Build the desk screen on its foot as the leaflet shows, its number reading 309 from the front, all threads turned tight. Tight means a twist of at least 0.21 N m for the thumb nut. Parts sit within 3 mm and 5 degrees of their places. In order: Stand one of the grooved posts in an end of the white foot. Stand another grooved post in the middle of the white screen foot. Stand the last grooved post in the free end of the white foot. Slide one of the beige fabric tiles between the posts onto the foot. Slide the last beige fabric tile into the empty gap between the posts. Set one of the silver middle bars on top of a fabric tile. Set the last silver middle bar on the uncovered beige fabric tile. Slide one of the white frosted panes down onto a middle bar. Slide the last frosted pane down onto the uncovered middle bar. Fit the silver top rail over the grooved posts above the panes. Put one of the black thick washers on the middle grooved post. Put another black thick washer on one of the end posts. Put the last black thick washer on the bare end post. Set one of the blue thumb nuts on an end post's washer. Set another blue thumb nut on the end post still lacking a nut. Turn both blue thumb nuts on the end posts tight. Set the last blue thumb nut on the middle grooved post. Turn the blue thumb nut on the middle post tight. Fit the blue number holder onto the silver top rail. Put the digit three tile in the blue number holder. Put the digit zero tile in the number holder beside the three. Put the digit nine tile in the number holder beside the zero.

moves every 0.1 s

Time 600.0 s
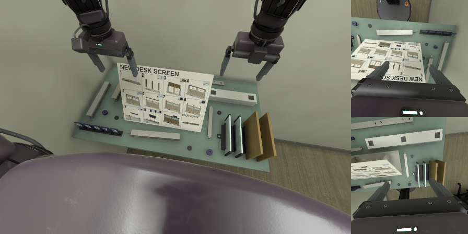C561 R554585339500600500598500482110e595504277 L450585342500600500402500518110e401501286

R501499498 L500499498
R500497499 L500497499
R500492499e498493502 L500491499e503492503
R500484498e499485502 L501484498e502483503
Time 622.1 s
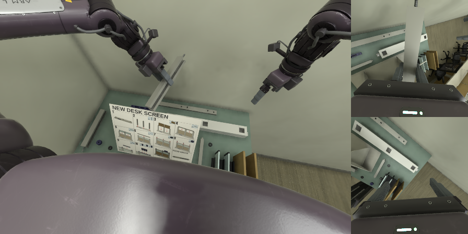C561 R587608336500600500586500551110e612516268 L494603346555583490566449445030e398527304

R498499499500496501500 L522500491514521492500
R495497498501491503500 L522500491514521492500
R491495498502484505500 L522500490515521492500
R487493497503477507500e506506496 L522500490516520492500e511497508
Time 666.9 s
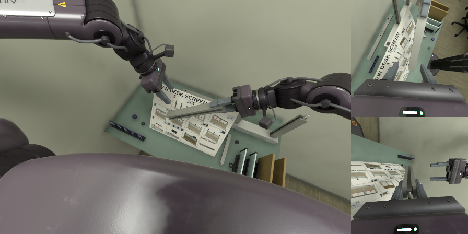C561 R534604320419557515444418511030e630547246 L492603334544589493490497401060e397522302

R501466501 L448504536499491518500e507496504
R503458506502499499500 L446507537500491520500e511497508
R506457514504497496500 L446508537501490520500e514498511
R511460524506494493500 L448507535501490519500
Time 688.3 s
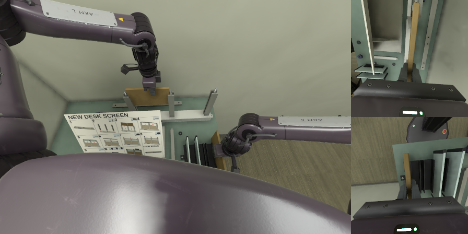C561 R555670291500600500400500494010e615559277 L472630355499600499494501600010e417528317

L500532499e507517508
L499533499e509517508
L499532498
L500532498e505523506
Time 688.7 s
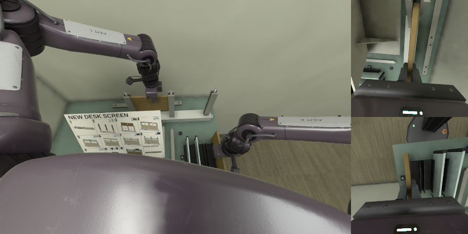C561 R555670291500600500400500494010e615559277 L472645355499600499494501600010e420536320

L500532498e503527505
L500531498
L499526499
L499520499
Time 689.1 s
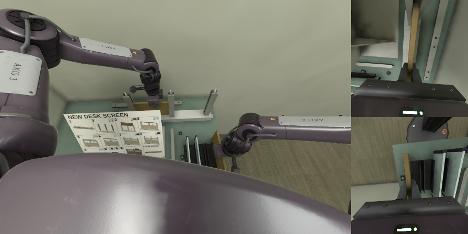C561 R555670291500600500400500494010e615559277 L472659355499600499494501600010e421545322

L500512498
L500505498
hold
L500501499500500500500
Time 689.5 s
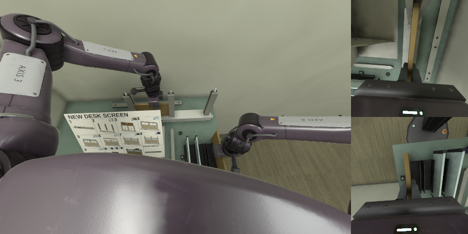C561 R555670291500600500400500494010e615559277 L472661355500600500494500600010e422547322

hold
hold
L500501498500500501516
hold
hold
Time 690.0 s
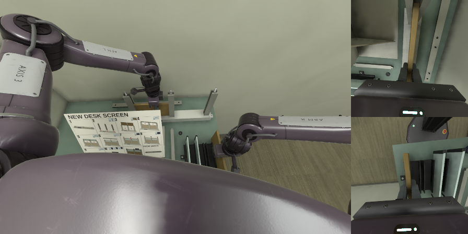C561 R555670291500600500400500494010e615559277 L472661355500600500494500600018e422547322

hold
L500499499500500500500
hold
R500498499 L499498499
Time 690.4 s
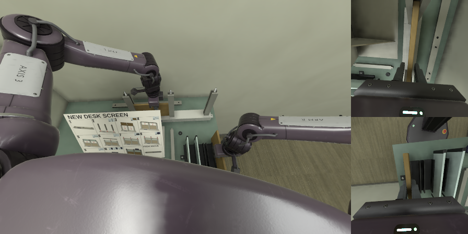C561 R555670291500600500400500494010e615559277 L472662355500600499494501600026e422548322

R500493499 L499493499
R500485499 L499486499
R499471501501498500500 L498475500
R498459503501495500500 L494466503500500500510
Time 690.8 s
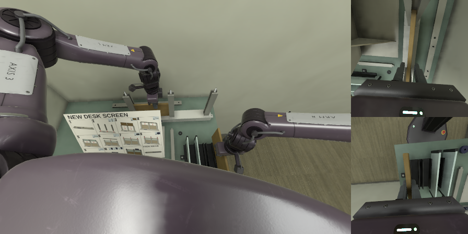C561 R555660291500600500400500492010e617555275 L472654355500600500494500600026e420545321

R496451511500489500500 L485464510e492479495
R493448519499481500500 L475468518
R488450529500473500500 L465476526e487496494
R485454537500469499500 L458484530e486503494
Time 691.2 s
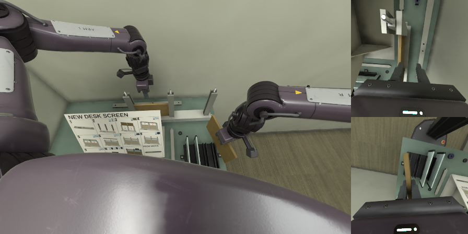C561 R551639302500600500408500460010e615543278 L459642365500600499494501600036e413539318

R483455541500470499500e476462520 L455489529e490501495
R482456541500473500500e473459517 L454492523e491498495
R483457540500475500500e474466514 L453496509e483503491
R483457538500475500500e470465512 L453500495e475509486
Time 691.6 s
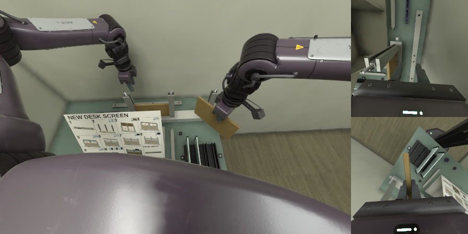C562 R544620320500600499432499426010e605527284 L439639372500600499494501600036e407538313

R482458539501475501500e467466511 L451507483e470509481
R481461541501475501500e465474512 L451511476e470507478
R480469544501472500500 L452516473e469512474
R480479547501469500500 L454519474e472515474
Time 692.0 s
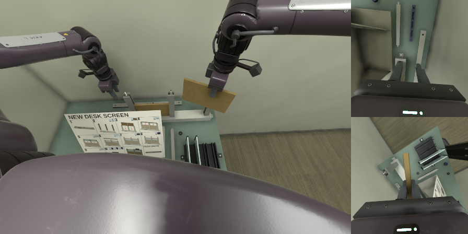C561 R535605339500600500468500405010e590515289 L418646362500600500494500600036e392543303

R480490545500470500500 L454522474e477515475
R482498539500473500500 L456524474e481515476
R488502527501480501500 L457525473
R494501515502488501500 L459525475
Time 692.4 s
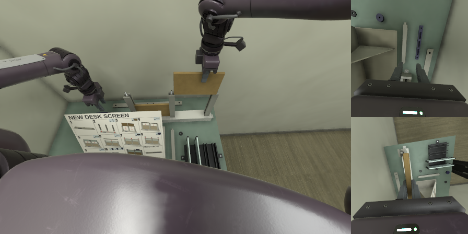C562 R528604354500600499503499400010e573514295 L399657351500600499494501600036e383549289

R499500505501494500500 L467530478
L475535482
L484538489
L493538495
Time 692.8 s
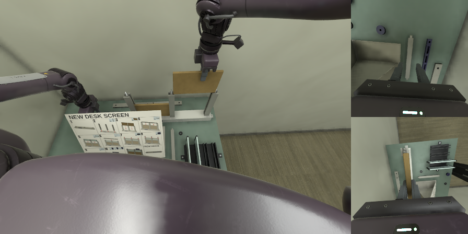C561 R527604356500600500506500400010e571514296 L389671345500600499494501600036e382554288

L499528499
L500516499
L501506498
hold
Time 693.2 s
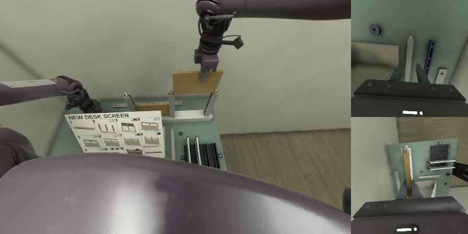C561 R527605355500600500506500400010e571514296 L388680345500600499494501600036e384557291

hold
hold
hold
hold
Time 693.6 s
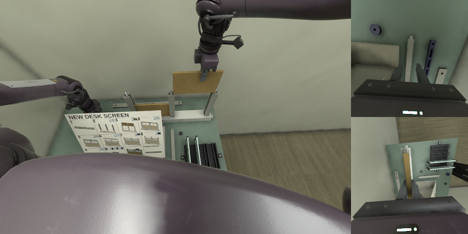C561 R527605356500600500506500400010e571514296 L388680345500600499494501600036e384557291

R502500498
L502498498
R502499497
hold
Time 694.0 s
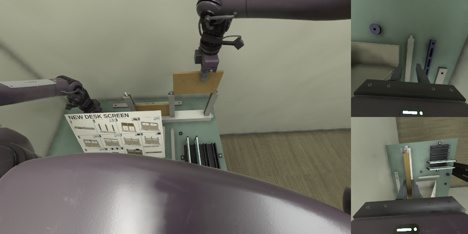C561 R527605355500600500506500400010e571514296 L389680345500600499494501600036e384557291

hold
hold
R500499501 L501502499
R500499504500500501500 L501506499
R500502505 L501511498
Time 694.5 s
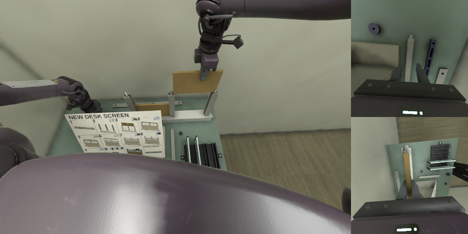C561 R527605357500600500506500400010e570515296 L389682345500600499494501600036e385558292

R500505505 L501516497
R500507503 L501520498
R501509500 L500520498501500500500
R501512498 L501516498
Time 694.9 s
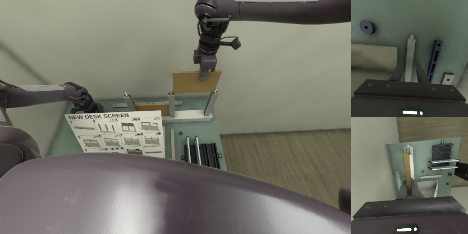C561 R527607359500600500506500400010e569517298 L389689344500600499494501600036e388563295

R501516497 L501511499500500500464
R501523497 L501506499
R501529498
R501532499 L500500499
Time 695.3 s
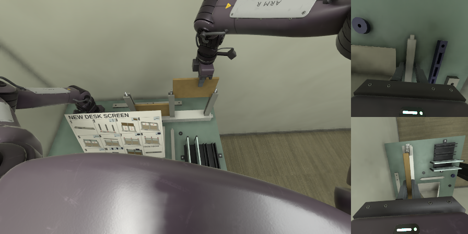C561 R527618359500600500506500400010e569522300 L389694345500600499494501600023e389565297

R501533498
R500533498
R500532499
R501532499
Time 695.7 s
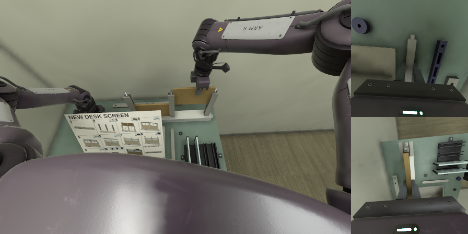C561 R527634359500600499506499400010e567531303 L388694345500600499494501600019e389565297

R501532498
R500532498
R500532499e496530505
R501532498
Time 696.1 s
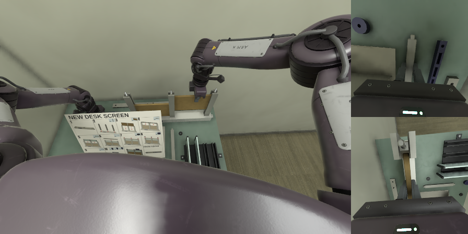C561 R526648359500600500506500400010e566542305 L388694345500600499494501600019e389565297

R501532498
R500526499e493527500
R500520498
R501512498
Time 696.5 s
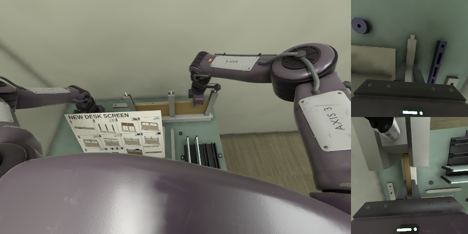C561 R526661359500600499506499400010e564552306 L388694345500600500494501600019e389565297

R501505499
hold
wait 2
R501501498500500501516
hold
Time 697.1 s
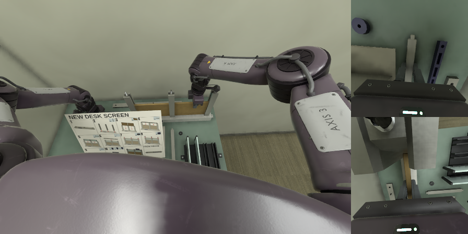C561 R527662359500600500506499400010e563553306 L388694345500600500494500600019e389565297

hold
hold
R501500499
hold
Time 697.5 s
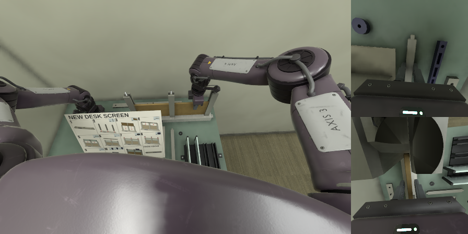C561 R526662359500600500506500400026e564553306 L388694345500600499494501600019e389565297

R501495498 L502497500
R501490498 L505492503
R501480498501499500500 L510481509
R501470496 L515470514
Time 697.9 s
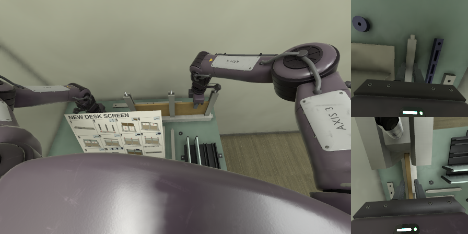C561 R527658358500600500507500400026e566550305 L390690347500600500494500600019e389563296

R499465491501495500510 L520461520
R495470482501489500500 L524455524
R491482472502481500500 L526451525
R485496462503474499500 L528451522
